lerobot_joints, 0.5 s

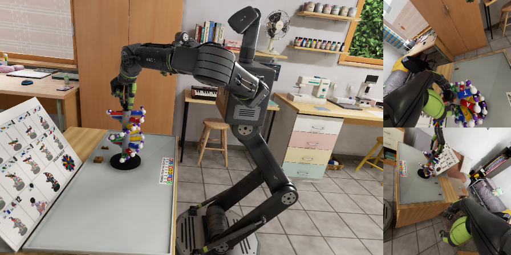R joints 97 90 -69 118 112 -79 -13, 358 -334 308, 0 0 -100, 71 70 0, 32, tips 15 23 124, 24 70 126, 6 70 125, -10 40 66, -21 39 60. L joints 121 51 -116 101 121 -51 -20, 489 168 260, -1 1 -100, -50 86 1, 39, tips 15 -20 124, 24 -74 125, 6 -74 125, -10 -41 64, -22 -40 58. Torso joints 391. Base. Camera 322 1056 547, -9 -92 -37, -99 5 11
{"right_j1.pos": 96.6, "right_j2.pos": 90.0, "right_j3.pos": -68.6, "right_j4.pos": 118.0, "right_j5.pos": 112.3, "right_j6.pos": -78.6, "right_j7.pos": -12.7, "right_grip.pos": 33, "right_thumb_x.pos": 14.6, "right_thumb_y.pos": 23.5, "right_thumb_z.pos": 124.1, "right_index_x.pos": 23.9, "right_index_y.pos": 69.9, "right_index_z.pos": 125.6, "right_middle_x.pos": 6.1, "right_middle_y.pos": 70.2, "right_middle_z.pos": 125.0, "right_ring_x.pos": -9.5, "right_ring_y.pos": 40.2, "right_ring_z.pos": 65.8, "right_little_x.pos": -21.4, "right_little_y.pos": 39.1, "right_little_z.pos": 59.6, "left_j1.pos": 121.5, "left_j2.pos": 51.2, "left_j3.pos": -116.5, "left_j4.pos": 100.6, "left_j5.pos": 120.7, "left_j6.pos": -50.8, "left_j7.pos": -20.3, "left_grip.pos": 40, "left_thumb_x.pos": 14.9, "left_thumb_y.pos": -20.2, "left_thumb_z.pos": 123.9, "left_index_x.pos": 23.9, "left_index_y.pos": -73.6, "left_index_z.pos": 125.1, "left_middle_x.pos": 6.4, "left_middle_y.pos": -73.9, "left_middle_z.pos": 125.2, "left_ring_x.pos": -9.6, "left_ring_y.pos": -41.1, "left_ring_z.pos": 64.4, "left_little_x.pos": -21.8, "left_little_y.pos": -39.9, "left_little_z.pos": 57.9, "t1.pos": 390.8, "forward.pos": 0.0, "left.pos": 0.0, "turn_left.pos": 0.0}

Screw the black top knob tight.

{"right_j1.pos": 96.5, "right_j2.pos": 89.9, "right_j3.pos": -68.7, "right_j4.pos": 118.0, "right_j5.pos": 112.2, "right_j6.pos": -78.5, "right_j7.pos": -12.7, "right_grip.pos": 33, "right_thumb_x.pos": 14.6, "right_thumb_y.pos": 23.4, "right_thumb_z.pos": 124.1, "right_index_x.pos": 23.9, "right_index_y.pos": 70.7, "right_index_z.pos": 125.7, "right_middle_x.pos": 6.0, "right_middle_y.pos": 70.2, "right_middle_z.pos": 124.9, "right_ring_x.pos": -9.6, "right_ring_y.pos": 40.3, "right_ring_z.pos": 65.4, "right_little_x.pos": -21.1, "right_little_y.pos": 39.3, "right_little_z.pos": 59.2, "left_j1.pos": 136.4, "left_j2.pos": 44.5, "left_j3.pos": -131.7, "left_j4.pos": 114.8, "left_j5.pos": 87.0, "left_j6.pos": -46.6, "left_j7.pos": 53.6, "left_grip.pos": 40, "left_thumb_x.pos": 15.0, "left_thumb_y.pos": -19.8, "left_thumb_z.pos": 123.9, "left_index_x.pos": 23.9, "left_index_y.pos": -73.6, "left_index_z.pos": 125.1, "left_middle_x.pos": 6.4, "left_middle_y.pos": -74.3, "left_middle_z.pos": 125.1, "left_ring_x.pos": -9.6, "left_ring_y.pos": -40.1, "left_ring_z.pos": 66.1, "left_little_x.pos": -21.4, "left_little_y.pos": -39.4, "left_little_z.pos": 59.1, "t1.pos": 391.3, "forward.pos": 0.0, "left.pos": 0.0, "turn_left.pos": 0.0}
